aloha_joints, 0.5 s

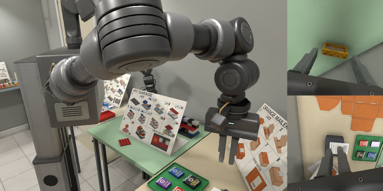R joints 134 55 -133 101 -81 22 73, 479 -471 336, -1 0 -100, -83 56 0, 12. L joints 83 72 -112 89 -53 -2 93, 459 565 69, 15 -4 -99, 23 97 0, 74. Torso joints 787. Base. Camera 237 -863 652, 10 94 -33, 99 -11 -4
[1.446, 1.251, -1.950, 1.545, -0.917, -0.034, 1.630, 0.67, 2.335, 0.954, -2.327, 1.757, -1.406, 0.389, 1.266, 0.10, 0.787, 0.000, 0.000, 0.000]

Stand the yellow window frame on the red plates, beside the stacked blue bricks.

[1.344, 1.191, -1.955, 1.458, -0.814, -0.025, 1.614, 0.67, 2.336, 0.956, -2.327, 1.759, -1.407, 0.389, 1.267, 0.10, 0.787, 0.000, 0.000, 0.000]
